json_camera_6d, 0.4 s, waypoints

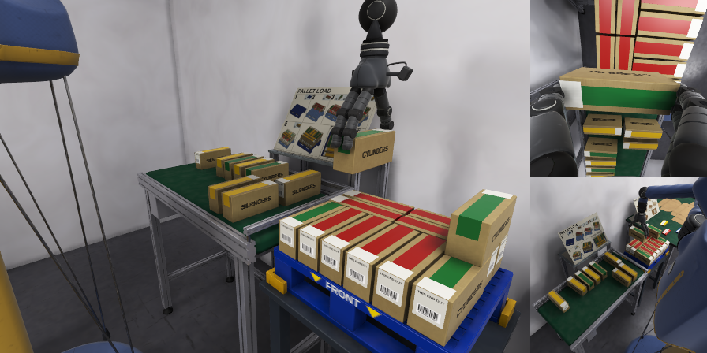R 244 -96 696, 2 95 30, -77 21 -61, 152, tips 0 -95 174, 15 97 173, -15 97 173. Base. Camera 372, -2 -96 -30
{"arm": {"position": [0.244, -0.096, 0.696], "rotation": [0.639, 0.224, -0.736, -0.769, 0.207, -0.605], "gripper": 0.152, "thumb": [0.000, -0.095, 0.174], "index": [0.015, 0.097, 0.173], "middle": [-0.015, 0.097, 0.173]}, "base": [0.000, 0.000, 0.000]}

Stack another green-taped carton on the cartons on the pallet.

{"arm": {"position": [0.315, -0.074, 0.597], "rotation": [0.636, 0.216, -0.740, -0.771, 0.209, -0.602], "gripper": 0.152, "thumb": [0.000, -0.066, 0.183], "index": [0.015, 0.071, 0.182], "middle": [-0.015, 0.070, 0.182]}, "base": [0.000, 0.000, 0.000]}
